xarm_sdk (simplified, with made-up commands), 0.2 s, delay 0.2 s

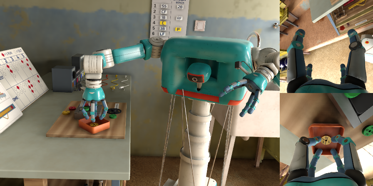R 565 -282 63, -1 0 -100, -56 83 1, 39, tips 0 -26 123, 26 0 123, 0 26 124, -26 0 123. L 392 213 184, 53 -50 -68, -62 -78 9, 126, tips 0 73 123, 73 0 123, 0 -73 123, -73 0 123. Base. Camera 1251 311 431, -84 -47 -28, -50 86 5
right.set_servo_cartesian([564.9, -281.9, 62.8, 179.6, -0.1, -145.6])
right.set_gripper_position(263)
right.move_thumb(0.0, -26.4, 123.5)
right.move_index(25.7, 0.0, 123.5)
right.move_middle(0.0, 25.9, 123.5)
right.move_ring(-25.5, 0.0, 123.5)
left.set_servo_cartesian([391.5, 213.2, 183.5, 172.3, -46.4, -33.0])
left.set_gripper_position(850)
left.move_thumb(0.0, 72.7, 123.1)
left.move_index(72.8, 0.0, 123.1)
left.move_middle(0.0, -72.8, 123.1)
left.move_ring(-72.8, 0.0, 123.1)
base.move(0.0, 0.0, 0.0)

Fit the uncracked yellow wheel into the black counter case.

right.set_servo_cartesian([551.3, -356.4, 90.4, 179.6, -0.1, -133.9])
right.set_gripper_position(265)
right.move_thumb(0.0, -25.9, 123.5)
right.move_index(25.1, 0.0, 123.5)
right.move_middle(0.0, 26.7, 123.5)
right.move_ring(-26.0, 0.0, 123.4)
left.set_servo_cartesian([391.4, 213.1, 183.6, 172.4, -46.5, -33.0])
